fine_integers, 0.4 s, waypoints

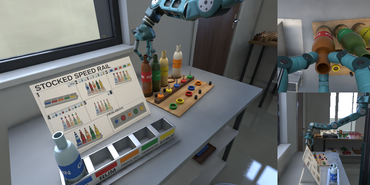R 634 -221 236, 0 0 -100, -78 -62 -1, 20, tips 0 -19 152, 15 9 152, -15 9 152. Base. Camera 293 481 503, 42 -74 -52, -89 -46 -6
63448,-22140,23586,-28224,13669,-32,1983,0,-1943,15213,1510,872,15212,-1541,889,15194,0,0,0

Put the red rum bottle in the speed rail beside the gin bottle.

60524,-19279,30242,-28510,13128,-55,436,0,-588,14609,-26,-70,14266,-39,-11,14291,-12,0,1
